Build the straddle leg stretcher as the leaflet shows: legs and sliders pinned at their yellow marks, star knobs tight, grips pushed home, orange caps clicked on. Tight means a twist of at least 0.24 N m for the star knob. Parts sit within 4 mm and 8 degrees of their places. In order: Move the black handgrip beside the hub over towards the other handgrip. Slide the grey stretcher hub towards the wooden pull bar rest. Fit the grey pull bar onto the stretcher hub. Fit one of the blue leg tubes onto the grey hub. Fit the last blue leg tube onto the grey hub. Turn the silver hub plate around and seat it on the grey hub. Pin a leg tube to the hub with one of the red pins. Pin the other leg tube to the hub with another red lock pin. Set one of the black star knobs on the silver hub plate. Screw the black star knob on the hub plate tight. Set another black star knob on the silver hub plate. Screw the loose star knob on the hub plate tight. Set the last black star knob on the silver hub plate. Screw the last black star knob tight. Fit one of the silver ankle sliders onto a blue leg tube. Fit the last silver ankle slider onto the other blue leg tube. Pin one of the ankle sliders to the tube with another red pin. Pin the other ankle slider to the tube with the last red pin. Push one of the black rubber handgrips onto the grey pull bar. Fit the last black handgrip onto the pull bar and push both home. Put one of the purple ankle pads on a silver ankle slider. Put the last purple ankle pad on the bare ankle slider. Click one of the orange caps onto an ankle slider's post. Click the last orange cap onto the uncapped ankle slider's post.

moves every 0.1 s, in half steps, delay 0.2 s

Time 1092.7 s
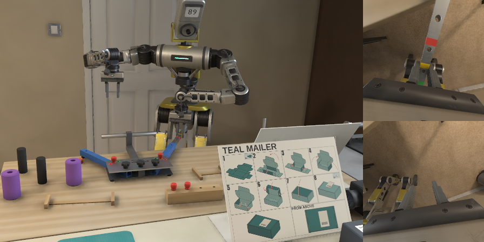C516 R414616744500600500400500493043e376578802 L503663732500600501402500522019e574603726

L496498482
L498498490
L498498496
hold
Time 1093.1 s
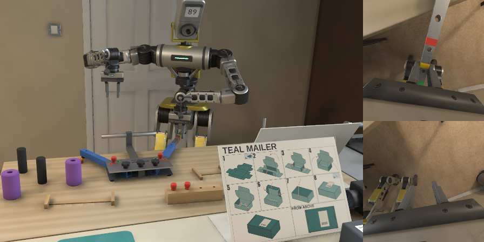C516 R414616744500600500400500493043e376578802 L502663728500600501402500522019e574602726

hold
L498498492
L495498480
L490498463
L487498449
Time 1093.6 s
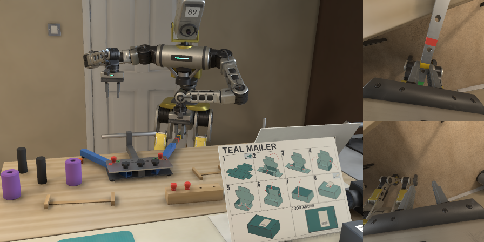C516 R414616744500600500400500493043e376578802 L501663726500600501402500522019e573602725

L486498440
L485498439
L484498437
L485498439
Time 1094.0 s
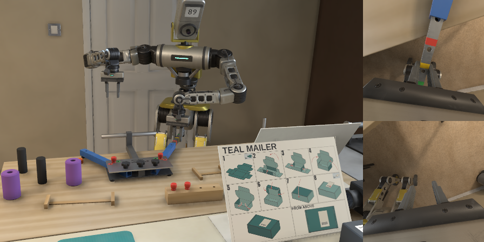C516 R414616744500600500400500493043e376578802 L499663714500600501402500522019e569600724

L486498440e472486491
L486498445e472484491
L490498458
L495498474
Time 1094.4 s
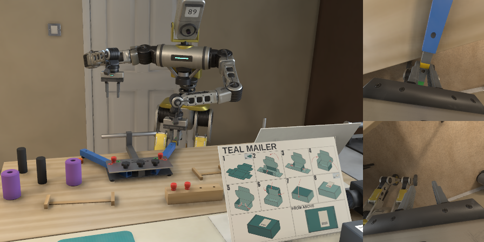C516 R414616744500600500400500493043e376578802 L496663702500600501402500522019e565598723

L496496486
hold
L500498500
hold
